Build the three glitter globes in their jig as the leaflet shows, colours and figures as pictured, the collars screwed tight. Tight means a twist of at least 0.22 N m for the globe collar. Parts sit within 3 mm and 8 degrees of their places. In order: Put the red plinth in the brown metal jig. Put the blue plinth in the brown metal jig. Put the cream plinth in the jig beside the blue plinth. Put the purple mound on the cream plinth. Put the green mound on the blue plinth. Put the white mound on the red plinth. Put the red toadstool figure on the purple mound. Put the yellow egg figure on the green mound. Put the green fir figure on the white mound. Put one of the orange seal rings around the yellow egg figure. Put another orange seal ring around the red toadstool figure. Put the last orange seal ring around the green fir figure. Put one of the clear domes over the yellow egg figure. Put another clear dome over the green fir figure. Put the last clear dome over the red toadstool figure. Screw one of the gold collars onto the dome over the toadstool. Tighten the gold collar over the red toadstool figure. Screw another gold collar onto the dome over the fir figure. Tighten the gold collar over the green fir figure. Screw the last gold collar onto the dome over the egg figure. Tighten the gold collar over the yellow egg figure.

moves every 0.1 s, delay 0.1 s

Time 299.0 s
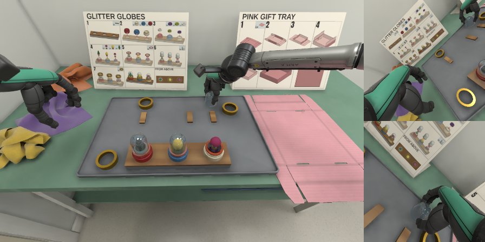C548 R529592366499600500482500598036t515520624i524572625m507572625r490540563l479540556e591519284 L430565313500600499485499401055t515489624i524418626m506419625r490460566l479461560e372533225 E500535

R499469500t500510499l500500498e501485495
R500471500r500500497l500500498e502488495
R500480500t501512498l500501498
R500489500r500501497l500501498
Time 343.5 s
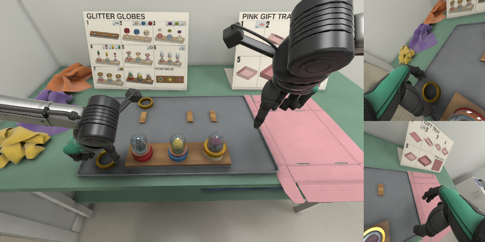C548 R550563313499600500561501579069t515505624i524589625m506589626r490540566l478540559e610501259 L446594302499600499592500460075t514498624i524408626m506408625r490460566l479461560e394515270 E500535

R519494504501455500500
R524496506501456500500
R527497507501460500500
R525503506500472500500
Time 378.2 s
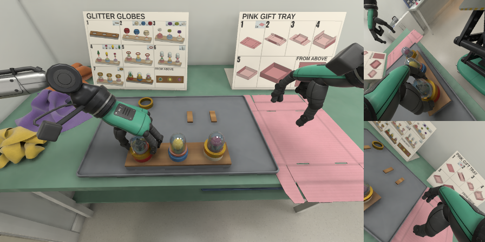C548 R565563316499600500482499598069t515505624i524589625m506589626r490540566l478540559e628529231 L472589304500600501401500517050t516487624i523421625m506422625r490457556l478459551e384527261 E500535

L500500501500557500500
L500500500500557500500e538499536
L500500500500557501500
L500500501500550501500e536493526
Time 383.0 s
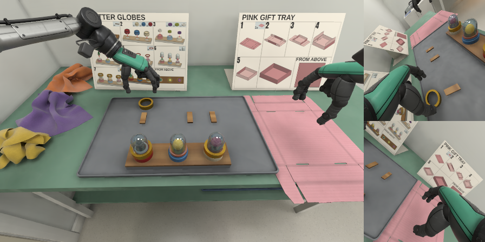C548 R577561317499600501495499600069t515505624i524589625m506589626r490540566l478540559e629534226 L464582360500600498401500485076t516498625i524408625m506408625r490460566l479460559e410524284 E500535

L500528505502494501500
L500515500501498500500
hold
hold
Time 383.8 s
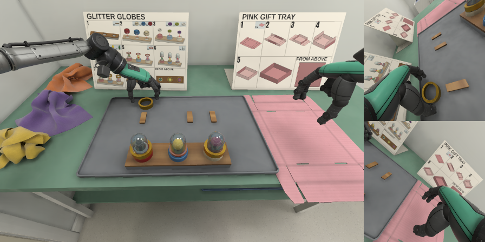C548 R577561317499600501495499600069t515505624i524589625m506589626r490540566l478540559e629534226 L464595364500600500404500472076t516498625i524408625m506408625r490460566l479460559e410529285 E500535

L500513500500500501500
L500507500
hold
hold
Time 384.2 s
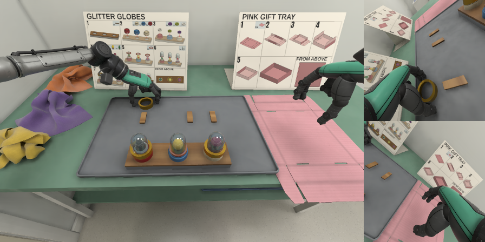C548 R577561317499600501495499600069t515505624i524589625m506589626r490540566l478540559e629534226 L464600364499600500404499472076t516498625i524408625m506408625r490460566l479460559e411531285 E500535

hold
Lt499498500i500503500m500503500
L500500500t499493500i500508500m500508500
Lt500489500i500512500m500512500
Lt500489500i500512500m500512500
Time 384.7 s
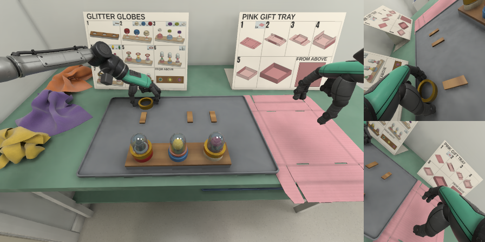C548 R577561317499600501495499600069t515505624i524589625m506589626r490540566l478540559e629534226 L464600364499600500404499472066t515494625i524414625m506413625r490460566l479460559e411531285 E500535

Lt500490500i500512500m500512500
Lt500501500i500501500m500505500
Lt500497500i500501500m500500499
Lt501489499i499503500m500502499r500500497l500500498
Lt501481498i499507499m500505498
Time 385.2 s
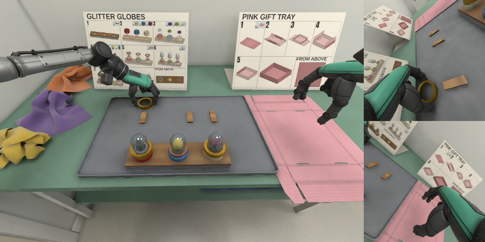C548 R577561317499600501495499600069t515505624i524589625m506589626r490540566l478540559e629534226 L464600364499600500404499472054t515490625i524421626m506422626r490460566l479460559e411531285 E500535

Li499508499m500507499r500500497l500500497
L500498499t501482497i499511498m500510498r500500497
L500491499r500500497l501500498
L500482500r500500497l501499498e499489499
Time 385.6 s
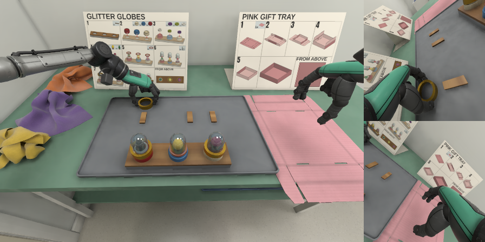C548 R577561317499600501495499600069t515505624i524589625m506589626r490540566l478540559e629534226 L464600364499600500404499472051t515487624i523422626m506421625r490460563l479460556e410531285 E500535

L500473500t502481498r500500497l500499498e499485498
L500469499e499483498
L500471500r500499497l500500498
L500479500
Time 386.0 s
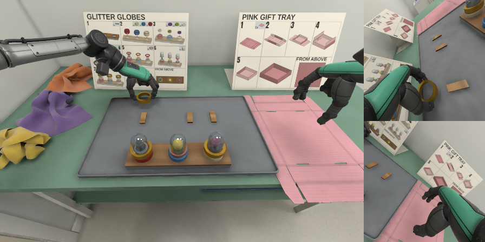C548 R577561317499600501495499600069t515505624i524589625m506589626r490540566l478540559e629534226 L464591364499600500404499472051t515488624i523422625m506422625r490460559l479459554e410526284 E500535

L500489500l500499498
hold
Lr499499499l500499499
L500499500
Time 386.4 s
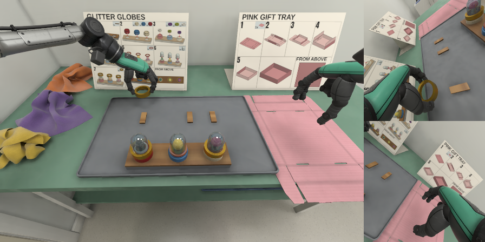C548 R577561317499600501495499600069t515505624i524589625m506589626r490540566l478540559e629534226 L464585364499600500404499472051t515488624i523422625m506422625r490458557l478458552e410524284 E500535

hold
L503498495500498500500r500499499l500500499
L507495486500493500500
L512492478500483500500
Re500500501 L515489472500471500500e481462477
L516490471500465500500e492451477
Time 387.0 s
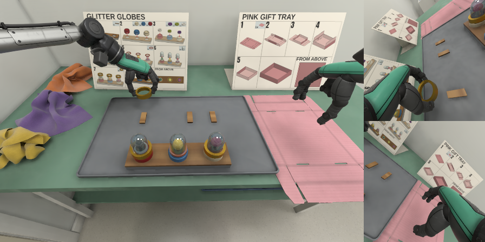C548 R577561317499600501495499600069t515505624i524589625m506589626r490540566l478540559e629534225 L466584360499600500408499462051t515488624i523422625m506422625r490457556l478458551e405520280 E500535

L514491475500467500500e505448480
L514493479500471500500e522446485
L511494482499472500500e529449486
L509494482499473500500e525462488
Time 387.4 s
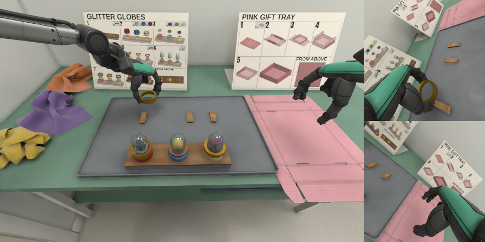C548 R577561317499600501495499600069t515505624i524589625m506589626r490540566l478540559e629534226 L472580350499600500434499425051t515488624i523422625m506422625r490457556l478458551e406499272 E500535

L509494482499473500500e518475490
L509494482500473500500e514483493
L511493480500469500500e512489497
L515491475500462500500e510497503
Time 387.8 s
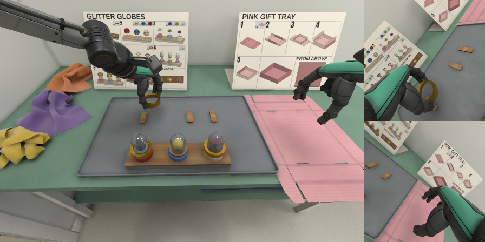C548 R577561316499600501495499600069t515505624i524589625m506589626r490540566l478540559e629534226 L476578342499600499466499406051t515488624i524422625m506422625r490457556l478458551e415487268 E500535

L518489471500455500500e512504511
L518488470500453500500e517510518
L517489470499452500500e529505518
L517490469499452500500
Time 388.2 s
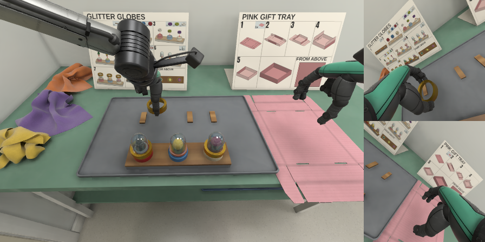C548 R577561317499600501495499600069t515505624i524589625m506589626r490540566l478540559e629534226 L482574332500600500523500403051t515488624i524422625m506422625r490457556l478458551e419487271 E500535

L518490467499453501500
L520490465498453500500e541504513
L521492463498455500500e537508512
L522497460498461500500e536506508
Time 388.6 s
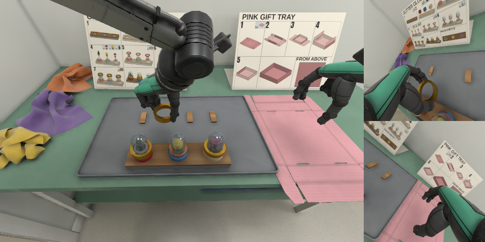C548 R577561317499600501495499600069t515505624i524589625m506589626r490540566l478540559e629534226 L489570319500600500577500437051t515488624i524422625m506422625r490457556l478458551e435487276 E500535

L520506463498471500500
L513514476498483500500
L506517489498492500500
L502511497
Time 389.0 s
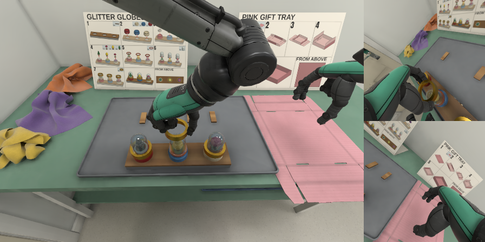C548 R577561317499600501495499600069t515505624i524589625m506589626r490540566l478540559e628534226 L496571306500600500597500474051t515488624i524422625m506422625r490457556l478458551e447489279 E500535

L500503500
hold
hold
L500507499499500499500
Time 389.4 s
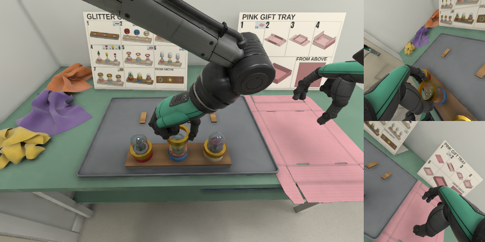C548 R577561317499600501495499600069t515505624i524589625m506589626r490540566l478540559e629534226 L497574305500600499597500476051t515488624i524422625m506422625r490457556l478458551e448490279 E500535

L500515499499500498500
L499521499
L499521499499500499500
L500518499
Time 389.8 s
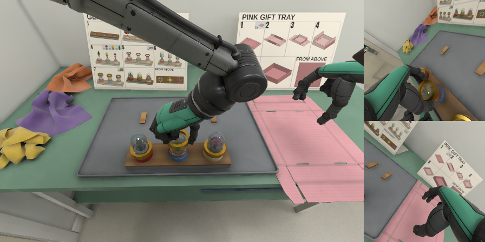C548 R577561317499600501495499600069t515505624i524589625m506589626r490540566l478540559e629534226 L497579305502600498597498476051t515488624i524422625m506422625r490457556l478458551e448493281 E500535

L500512499
L500508500
L500507500
L500507500
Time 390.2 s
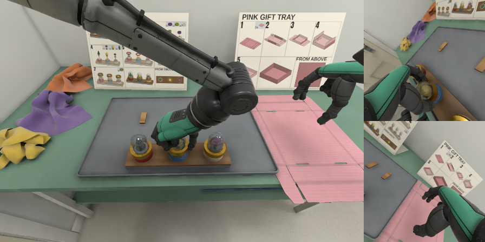C548 R577561317499600501495499600069t515505624i524589625m506589626r490540566l478540559e629534226 L497585305502600497597497476051t515488624i524422625m506422625r490457556l478458551e449496283 E500535

L500507500
L500505500
hold
L500501499
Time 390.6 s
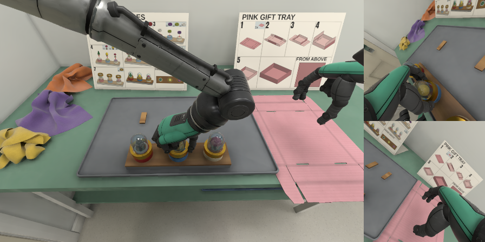C548 R577561317499600501495499600069t515505624i524589625m506589626r490540566l478540559e629534226 L497588305502600497597498476051t515488625i524422625m506423625r490457556l478458551e450497284 E500535

hold
hold
L500501500500516500500e497493496
L500501500500533500500e485495498
L500501501500547500500e470506504
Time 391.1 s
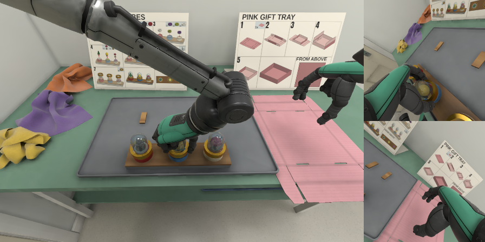C548 R577561317499600501495499600069t515505624i524589625m506589626r490540566l478540559e629534226 L497588305501600497593498463051t515488625i523422625m506423625r490457556l478458551e450496283 E500535

L500501501500554500500e454516508
L500501501500557499500e450515503
L501501501500558499500
L501501500500559500500
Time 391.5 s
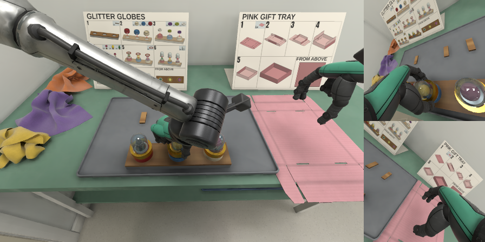C548 R577561316499600501495499600069t515505624i524589625m506589626r490540566l478540559e629534226 L497588305499600497544497410051t516488625i523422625m506423625r490457556l478458551e435499284 E500535

L501501500500559500500e450503484
L501501500500559500500
L502501499500558500500e456507481
L501501499500553499500e466505482
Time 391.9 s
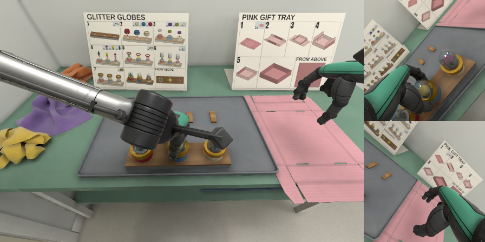C548 R577561317499600501495499600069t515505624i524589625m506589626r490540566l478540559e629534226 L497588306496600498465497406051t516488625i523422625m506423625r490457556l478458551e415501279 E500535

L501501499500547499500
L501502499500542499500
L501501499500538500500
L501501499500536500500e490518502
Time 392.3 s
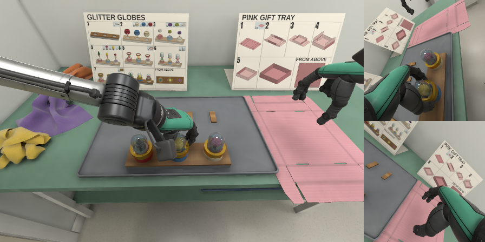C548 R577562317499600501495499600069t515505624i524589625m506589626r490540566l478540559e629534226 L498588306496600501416497446051t515488625i523423625m506423625r490457556l478458551e405502273 E500535

L501501500500535499500
L500501499499537499500
L500501499500541500500
L501501499500545500500e507534516
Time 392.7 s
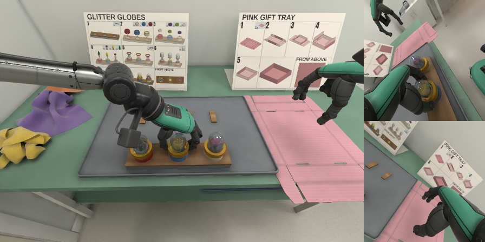C548 R577561317499600501495499600069t515505624i524589625m506589626r490540566l478540559e629534226 L498588306497600502400497493051t516488625i523423625m506423625r490457556l478458551e401512275 E500535

L500501499500550500500
L500501498499555500500t500481497i500509499m499507499e528523523
L500501498499559500500
L500501498500560500500e542511523
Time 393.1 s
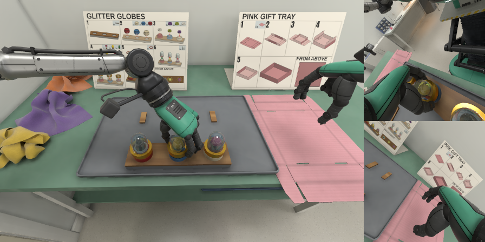C548 R577561316499600501495499600069t515505624i524589625m506589626r490540566l478540559e629534226 L498588305499600503420497560050t516488625i524423625m506423625r490457556l478458551e406524282 E500535

L500502498500559500500
L500501499500559501500e547502517
L499501499500559501500
L499501499500558501500e541497509
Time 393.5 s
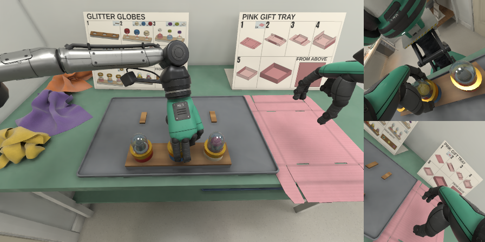C548 R577561317499600501495499600069t515505624i524589625m506589626r490540566l478540559e629534226 L498588304503600503489498599050t516488624i524422625m505423625r490457556l478458551e423527290 E500535

L499501499500551501500
L499501500501542501500
L500501500501525501500
Lt499481497m501507498e506496500
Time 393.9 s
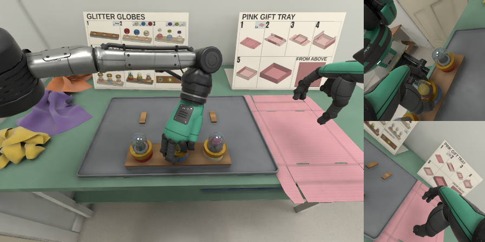C548 R577561317499600501495499600069t515505624i524589625m506589626r490540566l478540559e629534226 L497588304503600501552497586050t516488624i524422625m505423625r490457556l478458551e436527293 E500535

L500501500500502500500
hold
Lt500483498
Lt500492500i499504500m500503500
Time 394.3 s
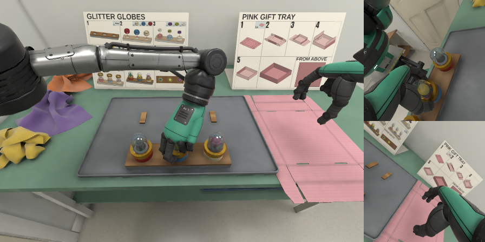C548 R577561317499600501495499600069t515505624i524589625m506589626r490540566l478540559e629534226 L498588304503600501555497584050t515488624i525422625m506423625r490457556l478458551e438526293 E500535

Lt501500500i500499500m499500500
Lt500501500m500499500
Lt500501500i500498500m500498500
Lt500501500i500498500m500497500
Lt500503500i500497500m500497500
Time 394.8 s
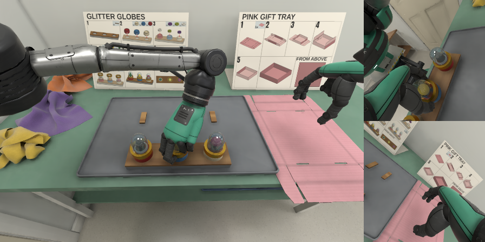C548 R577561317499600501495499600069t515505624i524589625m506589626r490540566l478540559e629534226 L498588304503600501555497584055t515490624i525420625m506421625r490457556l478458551e438526293 E500535

Lt500507500i500491500m500490500r500502503l500501501
Lt500506500i499492500r500502506l501502505
Lt500503500r500501505l501501504
Lr500500503l501501506
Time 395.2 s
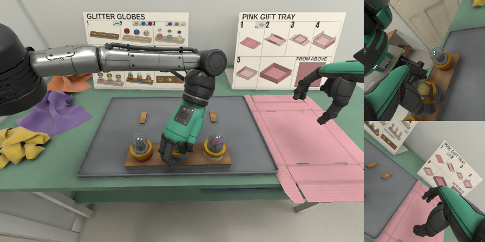C548 R577561317499600501495499600069t515505624i524589625m506589626r490540566l478540559e629534226 L498588304503600501555497584069t515496624i524412625m506412625r490459560l478460554e438526293 E500535

L500500500500490500500t500499500r500500502
L501500500500474500500r500500502l500501504
L501499500500459500500r500500502l500500502e478503497
L501499500499449500500r500500502
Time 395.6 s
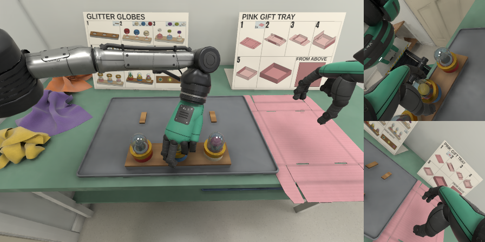C548 R577561317499600501495499600069t515505624i524589625m506589626r490540566l478540559e629534226 L498588304503600502534497594069t515495624i524411625m506411625r490459563l478461559e435527293 E500535

L501499501499444500500r500500502e462500491
L501500500499442499500r500500502
L501499501500442499500e455495484
L501500501499442499500
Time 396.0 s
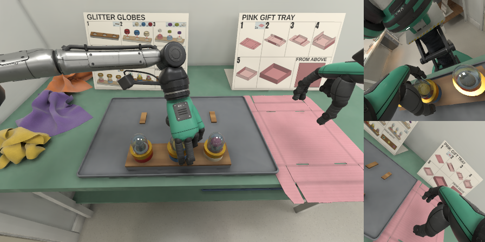C548 R577562317499600501495499600069t515505624i524589625m506589626r490540566l478540559e629534226 L498589305500600503459498591069t515495624i524411625m506411625r490459565l478461559e422527290 E500535

L500499501499441499500e457489477
L500499501500441499500
L500498501500444499500e471474476
L500499500500448498500
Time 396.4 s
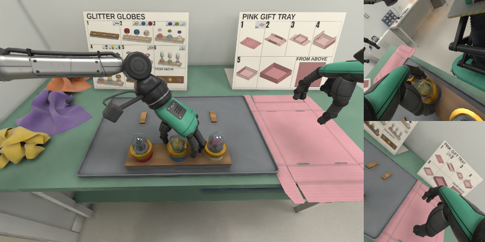C548 R577561317499600501495499600069t515505624i524589625m506589626r490540566l478540559e629534226 L499588305498600502405497532069t515495624i524411625m506411625r490459566l478461559e405523281 E500535

L500499500501453499500e496456482
L501499500501460499500e509450486
L500498500500466499500
L499500499500468499500e510477494
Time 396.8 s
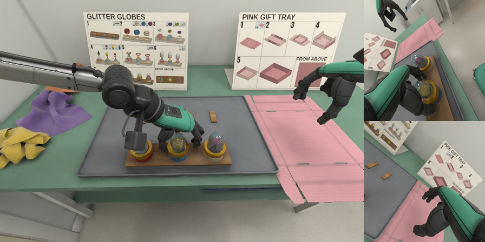C548 R577561317499600501495499600069t515505624i524589625m506589626r490540566l478540559e629534226 L498588306498600501404498471069t515495624i524411625m506411625r490459566l478461559e403507274 E500535

L499501499500466500500e499503501
L499500500500461500500e495524509
L499498502500456500500
L499498501501450500500r500501501
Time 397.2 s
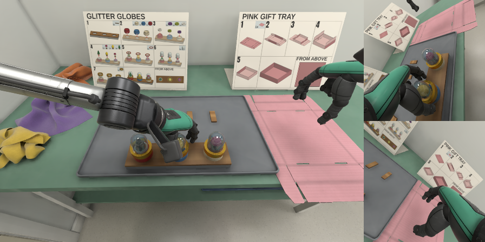C548 R577561316499600501495499600069t515505624i524589625m506589626r490540566l478540559e629534226 L498588305498600499430498428069t515495624i524411625m506411625r490459566l478461559e404505274 E500535

L500499500501445500500
L500499500501442500500
L499500500500441500500e553497522
L499500499500441501500
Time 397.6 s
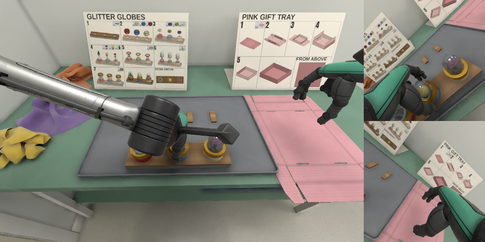C548 R577561317499600501495499600069t515505624i524589625m506589626r490540566l478540559e629534226 L498588306500600499499499400069t515495624i524411625m506411625r490460567l478461559e415507282 E500535

L499500498500441501500e554498514
L500499497500441501500
L500499497500442501500r500499499e541510510
L500500497499448501500
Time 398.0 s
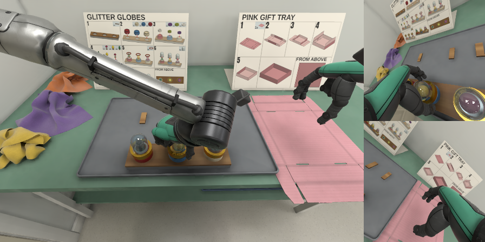C548 R577561317499600501495499600069t515505624i524589625m506589626r490540566l478540559e629534226 L497588306501600500572500431069t515495624i524411625m506411625r490460567l478461559e435507288 E500535

L500500498498456501500e526502502
Re500500501 L500500498498472501500
Le511493497
hold
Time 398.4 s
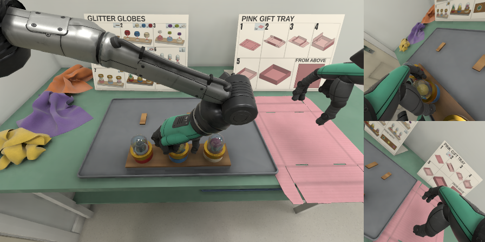C548 R577562317499600501495499600069t515505624i524589625m506589626r490540566l478540559e629534226 L498588305500600500597500476069t515495624i524411625m506411625r490459566l478461559e445509290 E500535

hold
L500499500500500500500
hold
hold
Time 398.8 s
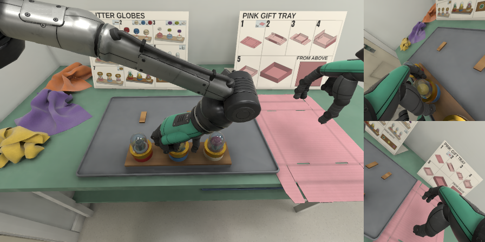C548 R577561316499600501495499600069t515505624i524589625m506589626r490540566l478540559e629534226 L498587305500600500597500477069t515495624i524411625m506411625r490459566l478461559e446507289 E500535

Lt500495500i500505500m500505500
Lt500489500i500511500m500511500
Lt500488500i500512500m500512500
Lt500489500i500512500m500512500
Lt500499500i500501500m501500500
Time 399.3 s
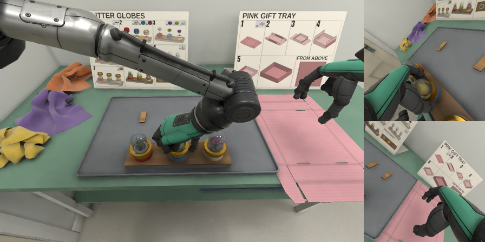C548 R577561316499600501495499600069t515505624i524589625m506589626r490540566l478540559e629534226 L498587305499600500597500476053t515487625i524420625m506420625r490459566l478461559e446508289 E500535

Lt500492499i499503500m500502499r500500499l500500499
Lt501485498i499505499m500505498r500500497l501500497
Lt501483498i499508499m500508498
L500500500500507500500t501482498i499511499m500510498r500500497
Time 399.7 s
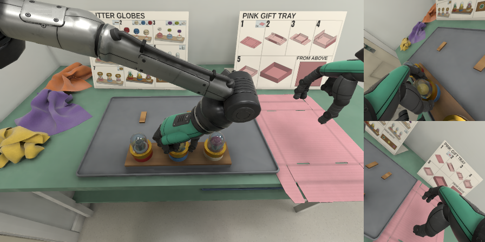C548 R577561316499600501495499600069t515505624i524589625m506589626r490540566l478540559e629534226 L498587305499600500597500476051t515486624i524420626m506420625r490459564l479460557e446508289 E500535

L500500500500522500500r500500497l500500498
L500500500500538500500t500483497m500510498l500500498
L500500499500549500500r500500497l500499498e475487494
L499500499500555500500
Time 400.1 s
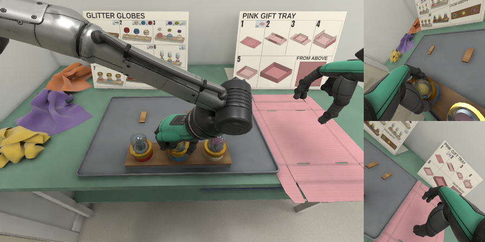C548 R577561316499600501495499600069t515505624i524589625m506589626r490540566l478540559e629534226 L498587305499600499582500443050t515486625i524421626m506420625r490460561l479460555e443506288 E500535

L500500499500558500500r500499497l500499498e461486488
L500500499500558500500
L500500499500558500500e448496483
L500500499500558499500t501482497r499499498l500499498
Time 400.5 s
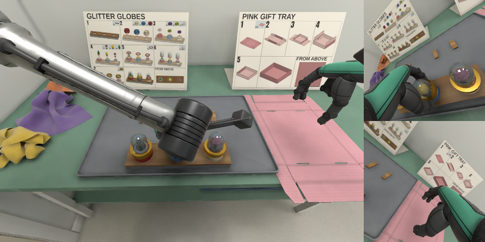C548 R577561316499600501495499600069t515505624i524589625m506589626r490540566l478540559e629534226 L498588305499600500516500401050t515486624i524421626m506421625r490459558l478459553e428501284 E500535

L500500499500558499500e446506477
L499500499500555499500
L499501499500548500500e471500481
L499501499499543500500e487490485
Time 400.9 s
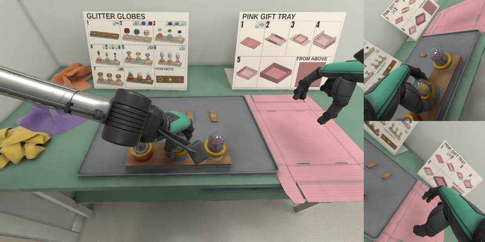C548 R577561316499600501495499600069t515505624i524589625m506589626r490540566l478540559e629534226 L498588305499600501441500419050t515486624i524421626m506420625r490458556l478458551e408503276 E500535

L500501499499538499500
L500500500499533499500e494504497
L500500501500530499500
L500501501500529500500t503482497r500499500
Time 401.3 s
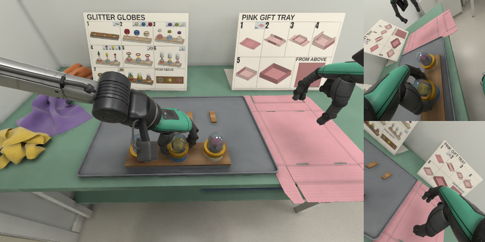C548 R577561317499600501495499600069t515505624i524589625m506589626r490540566l478540559e629534226 L497588305499600501409500458050t514486624i524421626m506421625r490458556l478458551e403501272 E500535

L499501501500533500500
L499500500499538500500
L500500500499543500500
L500501500500549500500e517531521
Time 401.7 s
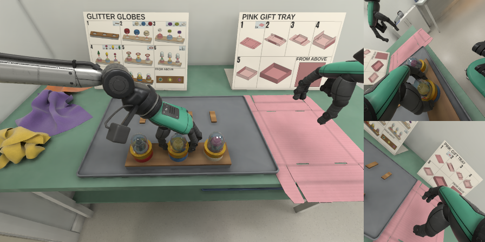C548 R577561317499600501495499600069t515505624i524589625m506589626r490540566l478540559e629534226 L497588305500600500400500505050t516486624i524421626m506421625r490457556l478458551e400515275 E500535

L500501500500555500500
L500501500500558500500e538516526
L500501500500558500500
L501501500500558500500e549506522
